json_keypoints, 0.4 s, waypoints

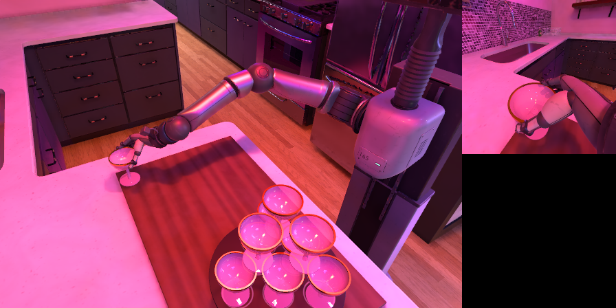R 691 -466 1011, 76 1 -65, 1 -100 0, 78, tips 13 -8 103, 19 88 105, 2 77 105, -10 77 102. Base. Camera 869 309 1623, -47 -62 -63, -80 60 0
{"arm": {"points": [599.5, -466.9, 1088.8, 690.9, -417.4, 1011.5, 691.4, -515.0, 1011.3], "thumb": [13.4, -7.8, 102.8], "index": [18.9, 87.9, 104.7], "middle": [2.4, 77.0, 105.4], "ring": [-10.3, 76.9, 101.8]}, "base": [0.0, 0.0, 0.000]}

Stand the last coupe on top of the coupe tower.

{"arm": {"points": [587.4, -428.6, 1145.7, 677.2, -383.5, 1068.6, 681.2, -464.8, 1068.7], "thumb": [12.6, 13.6, 105.0], "index": [17.6, 65.6, 108.1], "middle": [3.8, 62.6, 103.5], "ring": [-10.3, 75.5, 101.9]}, "base": [0.0, -0.2, 0.000]}
